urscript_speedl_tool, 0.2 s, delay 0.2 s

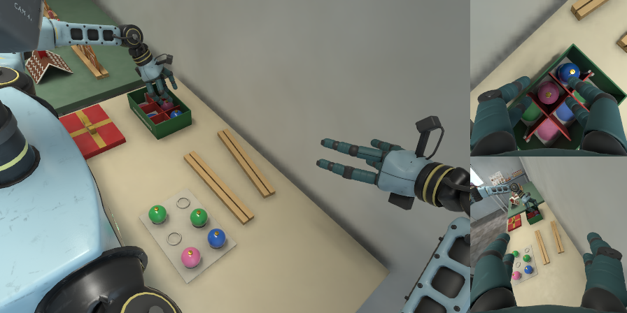R 243 388 361, -45 46 77, 89 30 35, 112, tips 19 -66 131, 19 66 131, -19 66 131, -19 -66 131. L -188 654 851, 45 89 -4, -11 0 -99, 55, tips 19 36 131, 19 -35 131, -19 -35 131, -19 36 131. Base. Camera 743, 6 75 66, 100 -7 0

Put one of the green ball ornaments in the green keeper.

speedl(in_tool([0.000, 0.000, 0.000, 0.00, 0.00, 0.00]), a=5) # right
rq_move(0) # right
set_thumb([0.000, 0.000, 0.000]) # right
set_index([0.000, 0.000, 0.000]) # right
set_middle([0.000, 0.000, 0.000]) # right
set_ring([0.000, 0.000, 0.000]) # right
speedl(in_tool([0.048, 0.019, -0.067, 0.00, 0.00, 0.00]), a=5) # left
rq_move(130) # left
set_thumb([0.000, 0.000, 0.000]) # left
set_index([0.000, 0.000, 0.000]) # left
set_middle([0.000, -0.008, 0.003]) # left
set_ring([0.000, 0.000, 0.000]) # left
set_base([0.000, 0.000, 0.00])
